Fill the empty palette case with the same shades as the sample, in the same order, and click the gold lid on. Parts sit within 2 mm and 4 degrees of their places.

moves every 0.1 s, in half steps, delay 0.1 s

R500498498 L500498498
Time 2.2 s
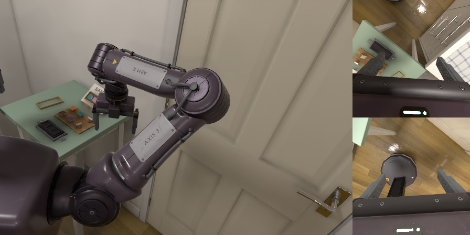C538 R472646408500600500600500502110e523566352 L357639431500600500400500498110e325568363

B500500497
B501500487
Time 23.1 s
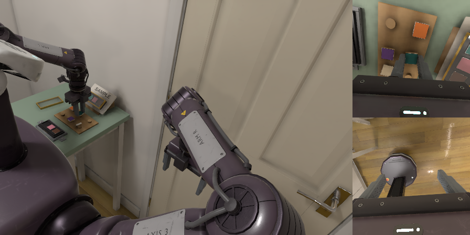C538 R527646364500600500579500438110e532566288 L416694483500600500549500587025e369591433

L428472443500508500500
L417484434500508500500
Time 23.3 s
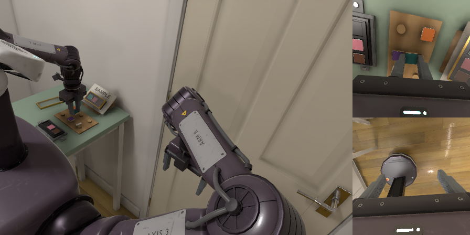C538 R528646364500600500579500438110e532566288 L408691477500600501551499586025e359591428

L417496434498508500500e403546454
L434504447498508500500
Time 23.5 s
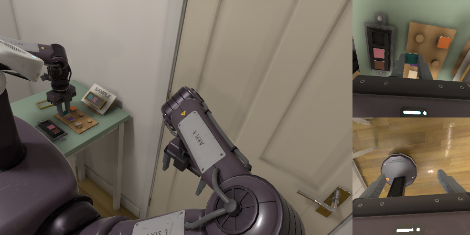C538 R527646364500600500579500438110e532566288 L399690470501600500554499584025e347596423

L451508459498506502500
L458510464500504502500e465522472
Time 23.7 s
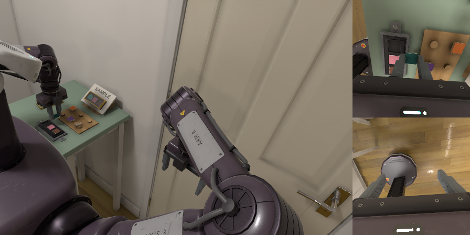C538 R527646364500600500579500438110e532566288 L394692466501600500556500583025e340603419

L464512468500504502500e477490472
L471510475e494468481
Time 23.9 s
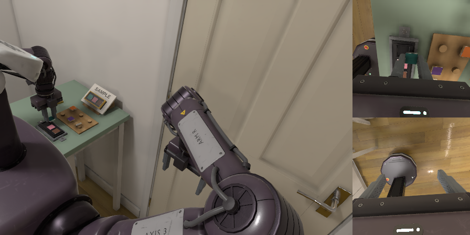C538 R527646364500600500579500438110e532566288 L390693463500600500557500582025e338602416

L482510482500502500500e501474490
Le502490498
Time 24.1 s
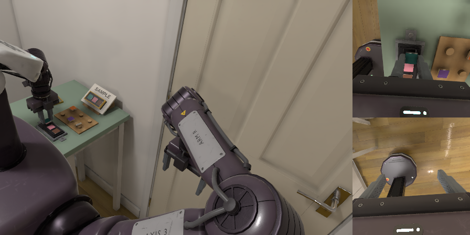C538 R527646364500600500579500438110e532566288 L388694461500600500558500581025e337598414

L498500496
hold
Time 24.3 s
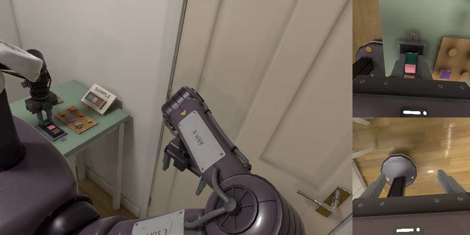C538 R527646364500600500579500438110e532566289 L388695461500600500558500581025e337598414

hold
L500500498
L500504498
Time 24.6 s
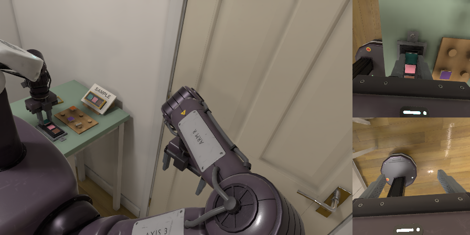C538 R527646364500600500579500438110e532566288 L388695461500600500558500581025e337598414

L500508498
L500508498
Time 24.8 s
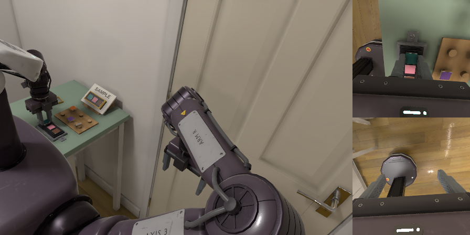C538 R527646364500600500579500438110e532566288 L388696461500600500558500581025e337599414

L500504496
L500502496
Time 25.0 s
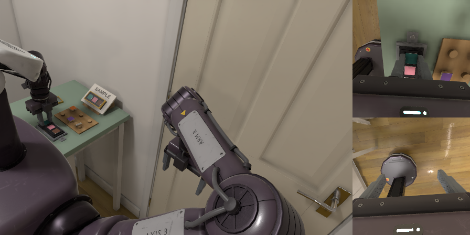C538 R527646364500600500579500438110e532566288 L388697461500600500558500581025e337599414

hold
hold
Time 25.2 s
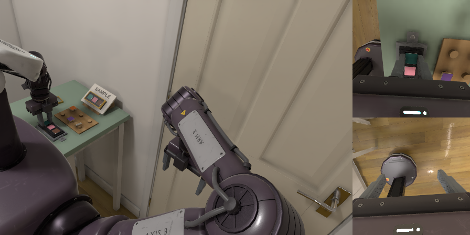C538 R527646364500600500579500438110e532566288 L388697461500600500558500581025e337599415

L498498496500500500540
hold
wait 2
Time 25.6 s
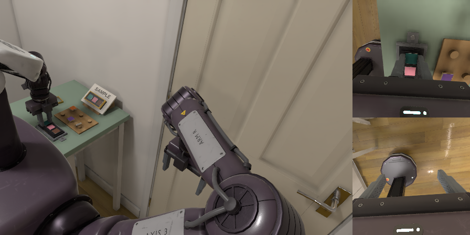C538 R527646364500600500579500438110e532566288 L387697461500600500558500581025e337599414

hold
hold
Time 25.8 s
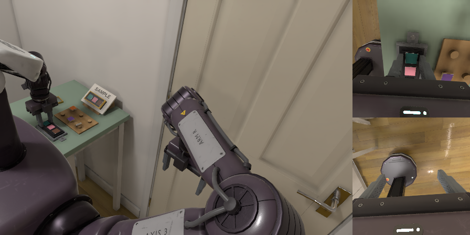C538 R527646364500600500579500438110e532566289 L387697461500600500558500581048e337599414

hold
hold
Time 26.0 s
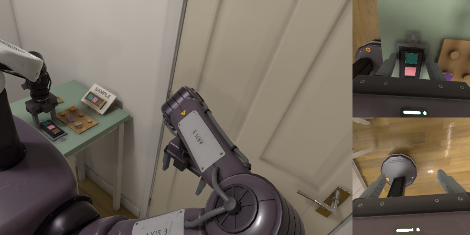C538 R527646364500600500579500438110e532566289 L387697461500600500558500581065e337599414

L500496498500498500500
L500488500500490500500
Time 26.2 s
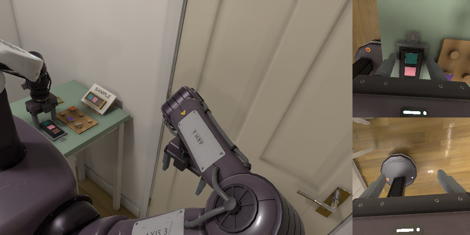C538 R527646364500600500579500438110e532566289 L387697461500600500558500582065e337599414

L497478506500478500500
L489468531500460500500e515484508
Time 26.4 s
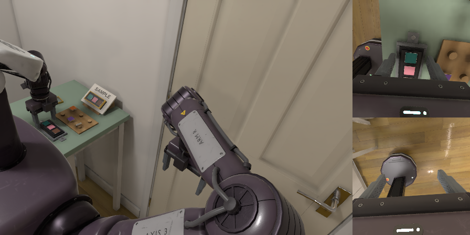C538 R527646364500600500579500438110e532566288 L387695462500600500551500586065e337599414

L480466554500442500500e528468515
L477476567500434500500e535474525
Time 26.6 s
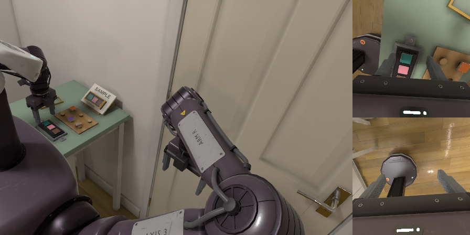C538 R527646364500600500579500438110e532566288 L385691468500600499531501595065e340595416

L478486575502434500500e538490532
L476496575502434502500
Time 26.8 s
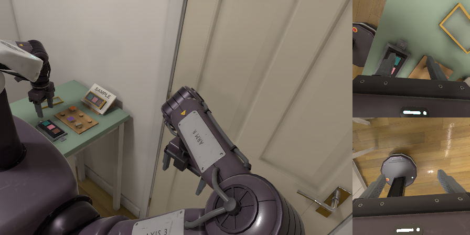C538 R527646364500600500579500438110e532566288 L383690477500600500506500600065e344594419

L475500573500434500500
L475504573500434500500
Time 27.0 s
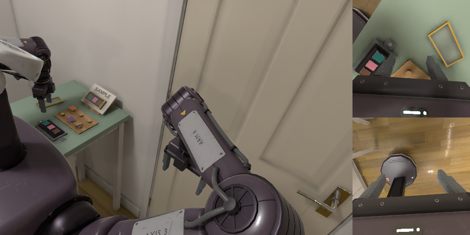C538 R527646364500600500579500438110e532566288 L380690486500600499480501598065e348595423

L477508573502434500500
L479512567502438502500
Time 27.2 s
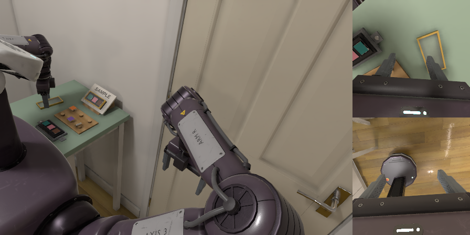C538 R527646364500600500579500438110e532566288 L377691494500600499456501590065e354595427

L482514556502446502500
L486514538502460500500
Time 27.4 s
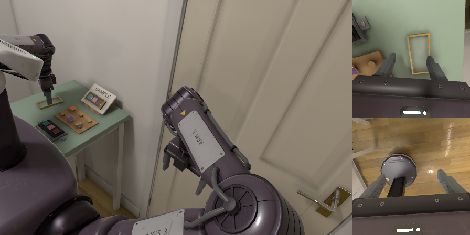C538 R527646364500600500579500438110e532566288 L375693501500600499438500578065e360597431

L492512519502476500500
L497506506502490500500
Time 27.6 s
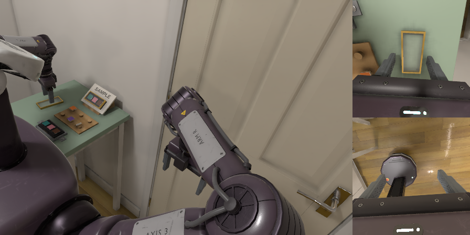C538 R527646364500600500579500438110e532566288 L374695504500600499430500571065e362599433

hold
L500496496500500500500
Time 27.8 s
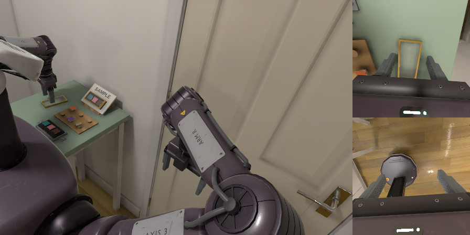C538 R527646364500600500579500438110e532566288 L374695504500600500429500571065e362599433

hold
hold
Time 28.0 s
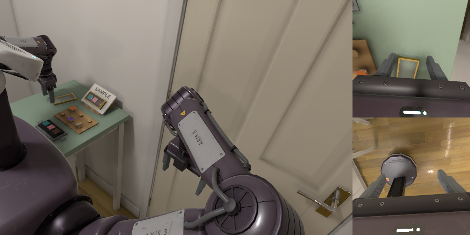C538 R527646364500600500579500438110e532566288 L374695504500600500429500571065e362599433

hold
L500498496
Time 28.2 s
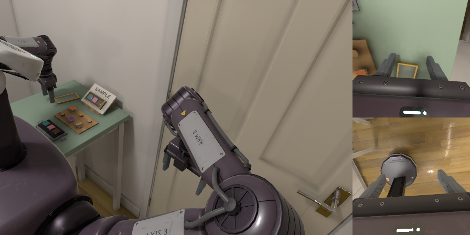C538 R527646364500600500579500438110e532566288 L374695504500600500429500571065e362599433

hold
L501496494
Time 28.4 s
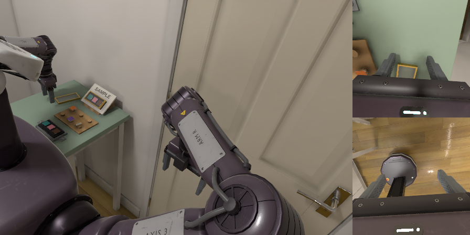C538 R527646364500600500579500438110e532566288 L374695504500600500429500571065e362599433

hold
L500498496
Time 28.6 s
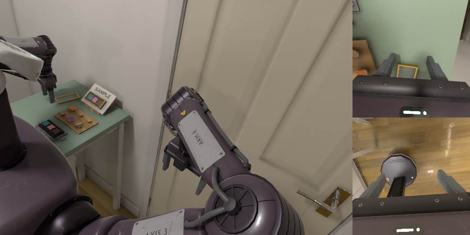C538 R527646364500600500579500438110e532566288 L374695504500600500429500571065e362599433

hold
hold
L535488526500504500500
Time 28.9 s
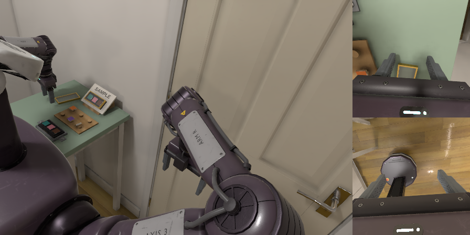C538 R527646364500600500579500438110e532566288 L374695504500600500429500571065e362599433

L568482553500510500500
L576494554500512500500
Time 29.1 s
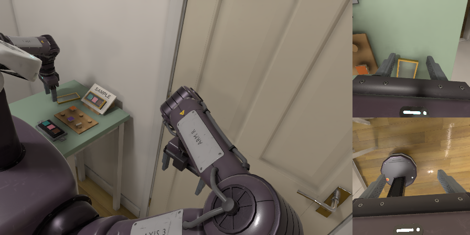C538 R527646364500600500579500438110e532566288 L381693510500600500432500573065e372600437

L565510545502510500500e587524525
L539510528502506500500e562514514
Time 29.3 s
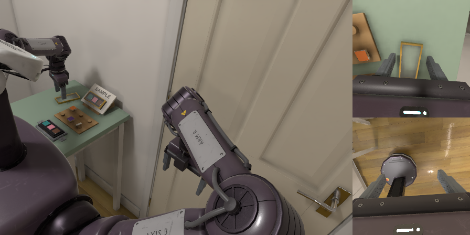C538 R528646364500600500579500438110e532566288 L389695515500600499435500576065e381602440

L513500507e527506505
L498496496e506500501
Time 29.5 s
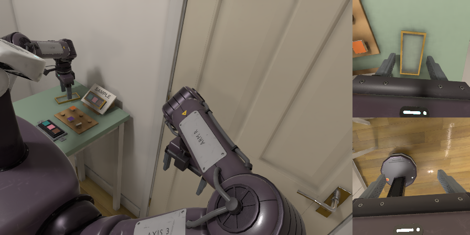C538 R528646364500600500579500438110e532566288 L391695517500600499436500576065e384602440

hold
hold
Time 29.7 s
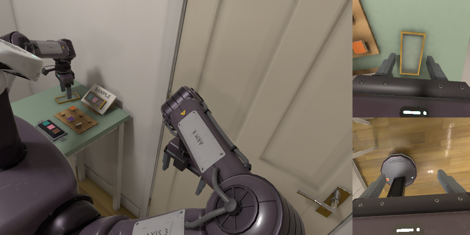C538 R527646364500600500579500438110e532566288 L390695517500600500435500576065e384602440

hold
hold
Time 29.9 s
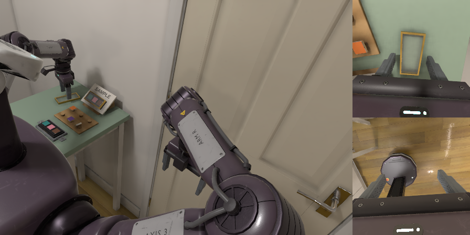C538 R527646364500600500579500438110e532566288 L391695517500600500435500576065e384602440

hold
L500496496
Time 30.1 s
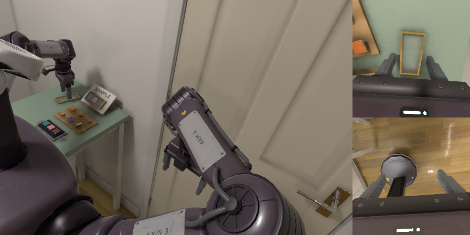C538 R527646364500600500579500438110e532566288 L391695517500600500435500576065e384602440

hold
hold
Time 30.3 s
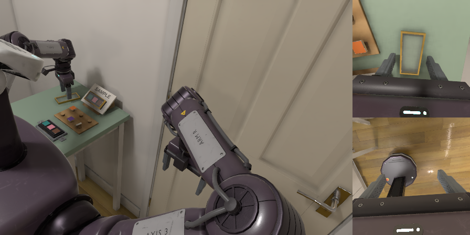C538 R527646364500600500579500438110e532566288 L391695517500600500435500576065e384602440

L504514502e516504502
L508530503e526502503
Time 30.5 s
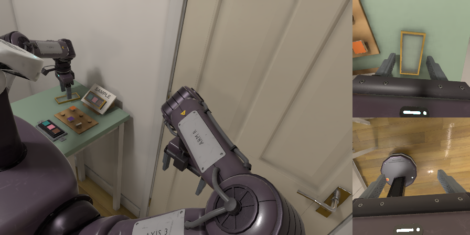C538 R527646364500600500579500438110e532566288 L391697517500600500435500576065e385602440

L506528497e520502502
L502516496e512502501
